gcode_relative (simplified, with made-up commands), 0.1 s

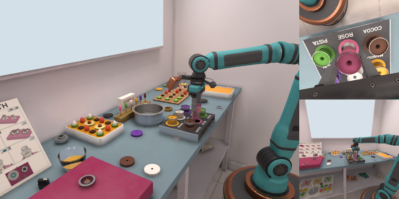R 372 330 125, 0 0 -100, -26 97 0, 52. Base. Camera -202 1181 524, 69 -64 -33, -68 -73 -2

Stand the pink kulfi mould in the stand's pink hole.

G91 G1 X0.1 Y-0.2 Z-2.0 A0.0 B0.0 C0.0 S41.9
